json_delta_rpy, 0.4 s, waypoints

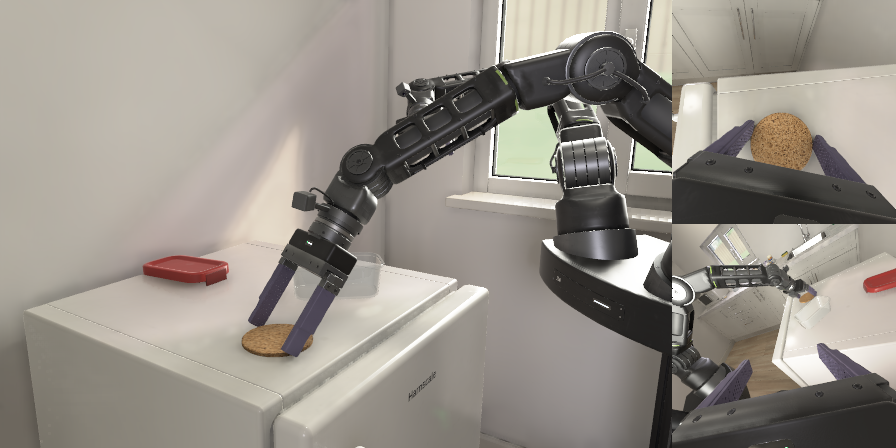R 398 -277 1058, 26 84 -48, 84 -44 -31, 110. L 748 147 867, 55 22 -81, 37 -93 0, 100. Camera 794 887 1192, -17 -96 -23, -98 18 0

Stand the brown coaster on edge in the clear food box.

{"right": {"position": {"x": 0.3, "y": 0.0, "z": -0.1}, "rotation": {"roll": -0.1, "pitch": -0.1, "yaw": 0.0}}, "left": {"position": {"x": -0.9, "y": -1.4, "z": 6.2}, "rotation": {"roll": -1.3, "pitch": 0.8, "yaw": 1.0}, "grip": 0.86}}
